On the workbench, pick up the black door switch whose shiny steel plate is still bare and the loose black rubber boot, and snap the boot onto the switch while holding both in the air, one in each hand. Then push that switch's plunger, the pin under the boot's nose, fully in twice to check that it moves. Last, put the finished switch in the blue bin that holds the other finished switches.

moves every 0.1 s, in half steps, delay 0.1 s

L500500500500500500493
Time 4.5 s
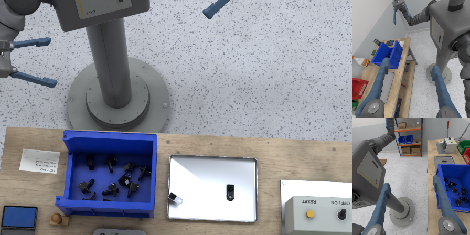C570 R420862419585549517521498402124e341909414 L530841459425560471498541591124e596878507

L499508486502496501500
L495522465503490502485
L491540435505484503500
L486556411510478503493
L485564397511474504500
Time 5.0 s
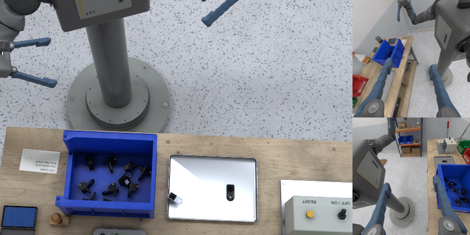C570 R420862419585549517521498402124e341909414 L529845452427560468492539592104e596880506

L485568390511472504492e489540464
L485568390509470505500e486542460
L484570387510470503493
L484568387511470504500
L486570388511470504492
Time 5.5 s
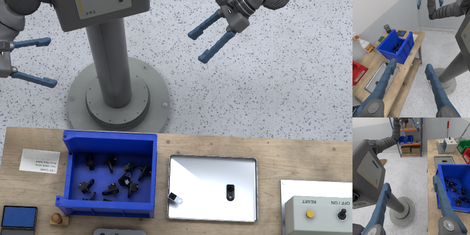C570 R420862419585549517521498402124e341909414 L524862426433561458469529591087e593890496

L486570388510470506500
L485570390509470505493e475538451
L486568388509470505500e471536446
L486568388510470503493e468534443
L486570388511470504500
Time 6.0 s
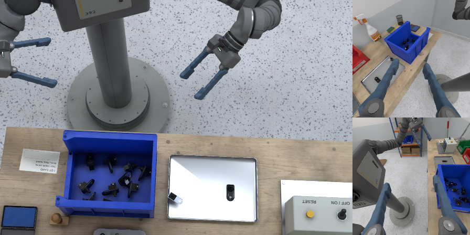C570 R420862419585549517521498402124e341909414 L521876404440562450451521585067e588896487

L486570388510470503492
L486570388510470503500
L486568388510470503493
L485570390511470504500
L487572391510470503500e449528441
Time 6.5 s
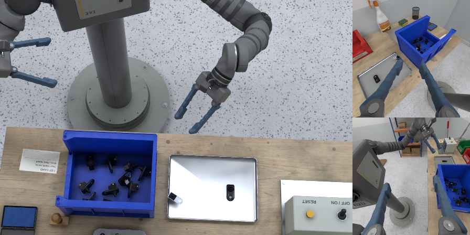C570 R420862419585549517521498402124e341909414 L518891379449565444434512574050e580902475

L487574394509470505500
L486578395509472505500
L487584398510472503500
L487588402510474503500
L490588413508476502500
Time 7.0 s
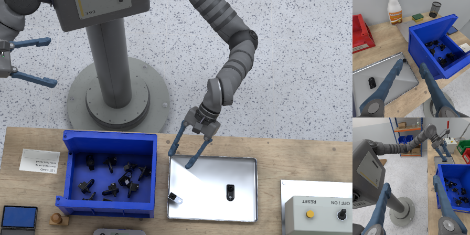C570 R420862419585549517521498402124e341909414 L514910354460569440418503558050e566908460

L492582426505478503500
L495568444503482502500
L495550460503488502500e478508485
L498530476e493498492
hold
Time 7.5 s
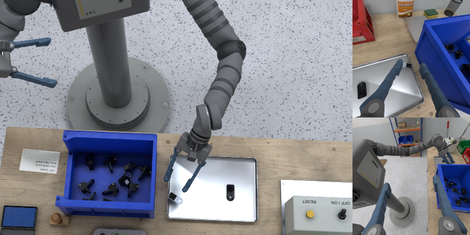C570 R420862419585549517521498402124e341909414 L512924342465571438413500548050e559912456

hold
hold
L501502498501498498478
L496512491
L489524480
L484540472
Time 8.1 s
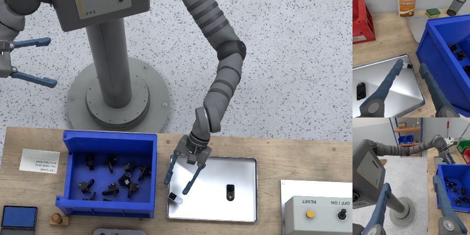C570 R420862419585549517521498402124e341909414 L513925341467571438412500547050e559911455

L484550468498500499500
L489552475
L491546483
L498534492
L498524496
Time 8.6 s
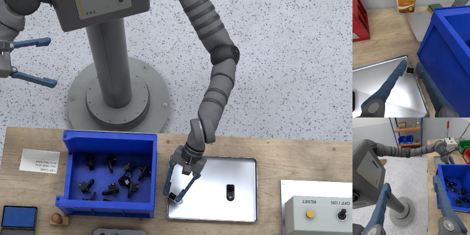C570 R420862419585549517521498402124e341909414 L510935336467571438412500547028e553914453

hold
hold
L500502500
L500500500500500500472
hold
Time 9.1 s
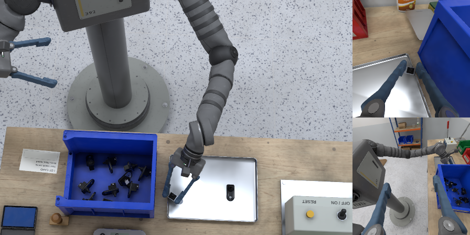C570 R420862419585549517521498402124e341909414 L509938335467571438412501547028e553916453

hold
hold
hold
hold
hold
hold
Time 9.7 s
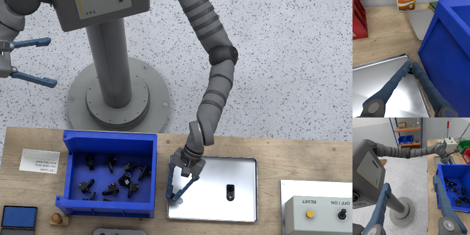C570 R420862419585549517521498402124e341909414 L509938335467571438412501547004e553916453

R515496495504502498492 L499474506502498504500
R532492488507504492484 L497446512506494506500
R555486481511506488500 L499410522509490512500e516464488
R567482476514510483476 L501392531513486517500
R575480474517510482500 L509382537518482524500
R578478473517512482492e575528478 L516382544521480528500
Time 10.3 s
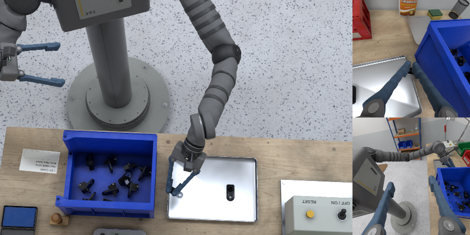C570 R428860416589543517518503402100e348912411 L509925338466572439410493542004e555911452

R578478473517510482500 L521390547524478530500
R578478473517512482492 L523398548524478530500
R576480472517512482500 L525402549524478530500
R576480472517512482492 L525404549523478532500e522458501
R576480472517510482500 L528404548523476532500e520458502
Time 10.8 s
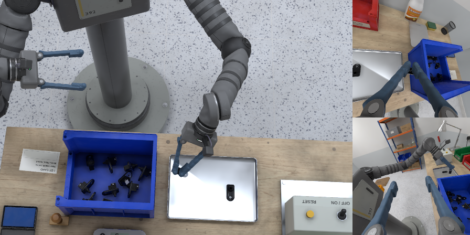C570 R445855410595529515511514402084e364917407 L513901348460573445408467523004e562899451

R576478472517510482492 L526404547524476530500e518458501
R576480472517512482500 L526404547523476529500
R574478471517512482492e579526506 L526402547523476529500
R574480471517512482500 L526404547523478532500
R576480472517512482492 L526404547523478532500
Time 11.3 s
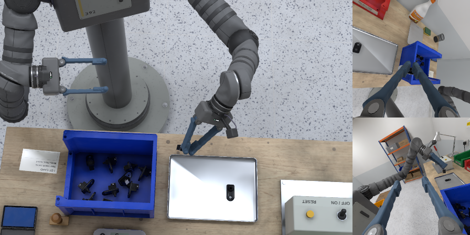C570 R462851403599514510506526404060e380922406 L519880359453572450417445499004e566889452

R576480472517512482500 L526404547523478532500
R576480472517512482492 L528402548523476529500
R574480471518512480500 L526402547524476530500
R574480471517510482492e580520525 L526404547524476530500e509450505
R576480472517510482500 L526404547524476530500e507452504
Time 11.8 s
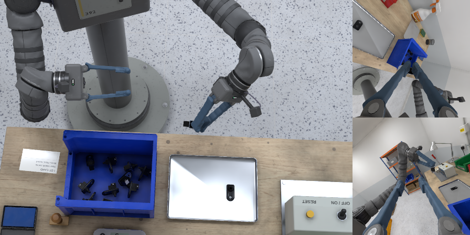C570 R479846397600500502502538408044e396927409 L525858370445569453434429474004e570878453

R577480470517512482500 L524406546522476531500
R574480471517512482500 L512416544522476531500
R573480473517512482500 L497432537523478529500
R568482474516510484500 L477458528521480528500
R560484477515510486500 L462480518518482524500e494510494
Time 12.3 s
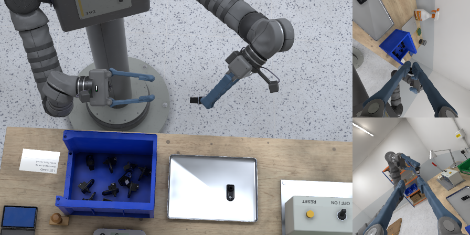C570 R496841390599486494502550413036e414929415 L529839380438563454459423451004e571869454

R543488481510508490500 L462496510514486520500
R530492487507506492500e524502514 L469502505509490512500
L480504502505496507500
hold
R502500501
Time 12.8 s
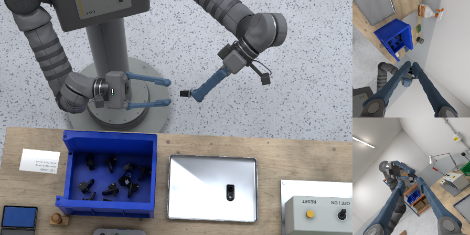C570 R505839386597479488501556417036e423930419 L522836382434559453475424440004e570871452

hold
hold
R510500499499502497500e500500500
R522498499e502500501
R533498498499504497500e501496498
R539494497e508494498
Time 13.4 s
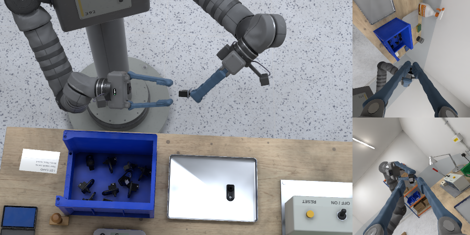C570 R507839386597478487501556417036e423930419 L522837382434559453475424439004e570872452

R538494499499502497500e509490496
R532494497e506490494
R523496497e499490490
R515496497e493490489
hold
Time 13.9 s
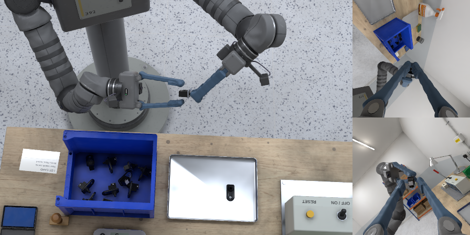C570 R514838386596477486501556417036e424928418 L522837382434559453475424440004e570872452

hold
hold
R500500500500500500464
hold
hold
hold
